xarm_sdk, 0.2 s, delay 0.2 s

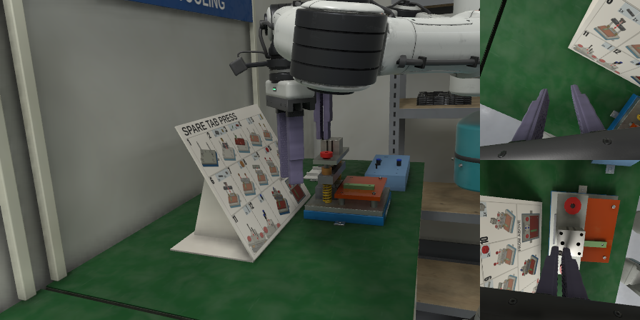R 445 -9 195, 0 0 -100, -99 -14 0, 7. L 360 300 178, 0 0 -100, 75 -67 0, 39. Base. Camera -11 934 370, 59 -78 -22, -80 -60 -6
right.set_servo_cartesian([444.9, -9.0, 195.2, -179.9, 0.1, -82.0])
right.set_gripper_position(46)
left.set_servo_cartesian([359.6, 299.8, 177.7, 179.9, 0.1, 48.3])
left.set_gripper_position(258)
base.move(0.0, 0.0, 0.0)

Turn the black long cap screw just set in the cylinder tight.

right.set_servo_cartesian([445.3, -9.8, 194.2, -179.8, -0.1, -89.7])
right.set_gripper_position(0)
left.set_servo_cartesian([359.8, 299.5, 177.6, 180.0, 0.2, 48.4])
base.move(0.0, -0.1, 0.0)
